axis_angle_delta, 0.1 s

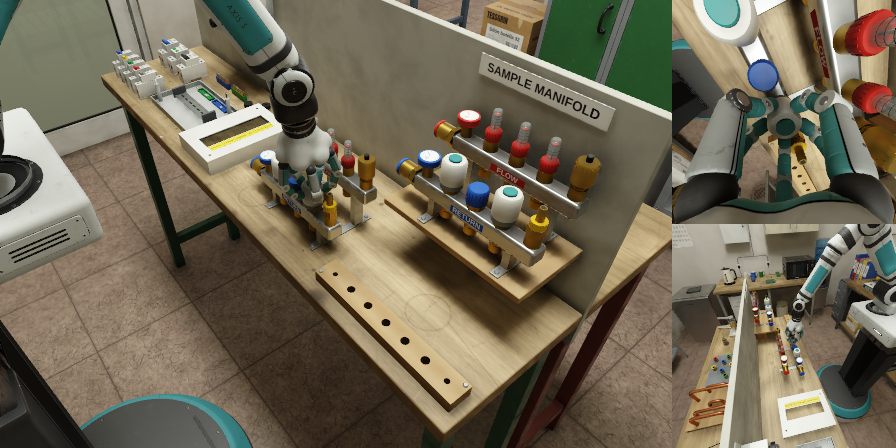R 547 -76 128, 16 5 -99, 22 -98 -1, 34, tips 0 -24 145, 24 -7 145, 15 20 145, -15 21 145, -24 -8 146. Base. Camera 93 -745 768, 45 59 -68, 78 -62 -2

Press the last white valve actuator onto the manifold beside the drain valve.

position: -0.2 0.0 -1.2; rotation: -0.27 0.96 0.07 0.5; gripper: 2.0; thumb: 0.0 2.8 -1.7; index: -3.6 1.1 -2.7; middle: -2.3 -3.2 -2.8; ring: 2.2 -3.2 -2.7; little: 3.7 1.3 -2.8
base: 0.0 0.0 0.0
